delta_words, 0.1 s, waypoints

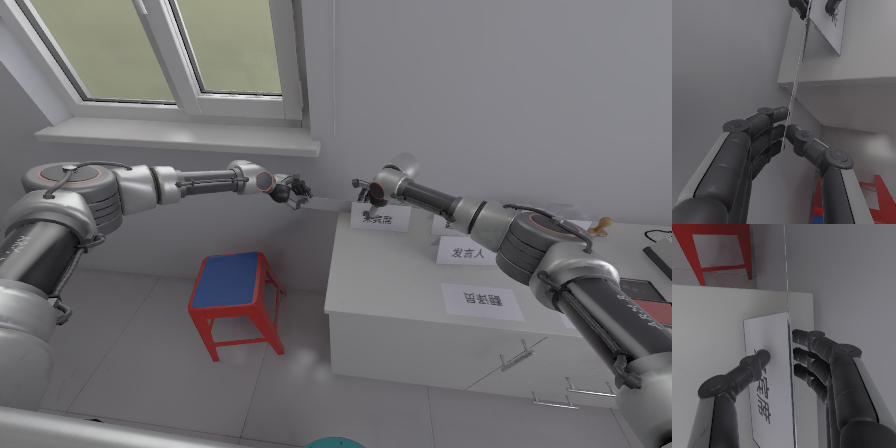R 105 571 651, -28 87 40, 9 -39 92, 23, tips 0 -25 144, 23 16 147, 0 16 147, -23 16 146. L -110 553 677, 61 68 41, 4 50 -87, 0, tips 0 9 145, 23 -3 146, 0 -4 146, -23 -5 147. Base. Camera 647, 0 71 70, 100 0 0

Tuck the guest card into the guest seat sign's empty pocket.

R down 1 away 1 tipaway 0 close 15t500511497i500493498m500493498r500494498 L right 5 down 10 tipaway 0t500489494i500506497m500508496r500506497 B500499500
